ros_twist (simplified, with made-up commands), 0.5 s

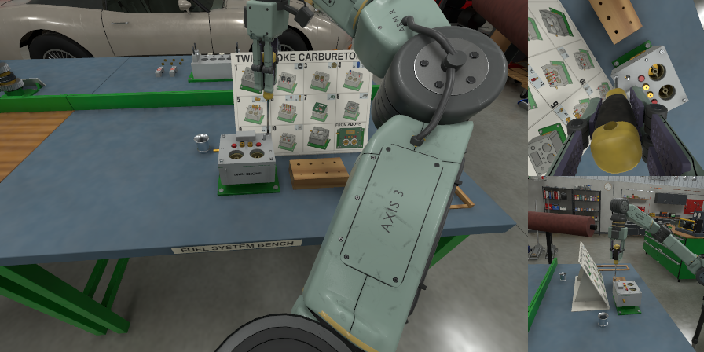R 751 123 1121, 1 0 -100, -97 24 -1, 30. Base. Head 13 45. Camera 235 18 1333, 69 15 -70, 22 -98 0

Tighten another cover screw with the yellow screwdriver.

twist: {linear: {x: 0.001, y: -0.005, z: 0.000}, angular: {x: 0.01, y: 0.00, z: -2.15}}
gripper: {position: 0.022}
cmd_vel: {linear: {x: 0.000, y: 0.000}, angular: {z: 0.000}}
head: {pan: 0.00, tilt: 0.00}
